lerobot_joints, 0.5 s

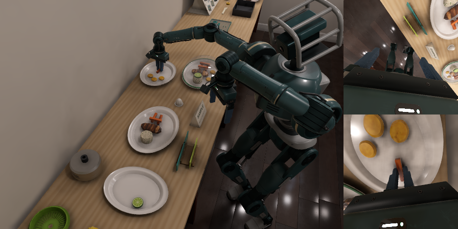R joints 100 75 -115 55 -80 79 -60, 413 -652 20, -1 -1 -100, 62 -78 0, 15. L joints 135 25 -103 90 -50 97 -117, 407 88 316, 0 0 -100, 0 -100 0, 110. Torso joints 358. Base. Camera 839 765 1039, -24 -68 -69, -94 33 0
{"right_j1.pos": 99.9, "right_j2.pos": 75.0, "right_j3.pos": -114.8, "right_j4.pos": 55.2, "right_j5.pos": -79.8, "right_j6.pos": 79.5, "right_j7.pos": -59.8, "right_grip.pos": 13, "left_j1.pos": 134.7, "left_j2.pos": 25.3, "left_j3.pos": -103.1, "left_j4.pos": 90.1, "left_j5.pos": -50.1, "left_j6.pos": 97.4, "left_j7.pos": -117.2, "left_grip.pos": 100, "t1.pos": 358.0, "forward.pos": 0.0, "left.pos": 0.0, "turn_left.pos": 0.0}

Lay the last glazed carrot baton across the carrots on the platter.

{"right_j1.pos": 103.4, "right_j2.pos": 75.8, "right_j3.pos": -113.6, "right_j4.pos": 57.8, "right_j5.pos": -82.3, "right_j6.pos": 83.4, "right_j7.pos": -56.6, "right_grip.pos": 10, "left_j1.pos": 134.7, "left_j2.pos": 25.3, "left_j3.pos": -103.1, "left_j4.pos": 90.2, "left_j5.pos": -50.1, "left_j6.pos": 97.4, "left_j7.pos": -117.2, "left_grip.pos": 100, "t1.pos": 358.0, "forward.pos": 0.0, "left.pos": 0.0, "turn_left.pos": 0.0}
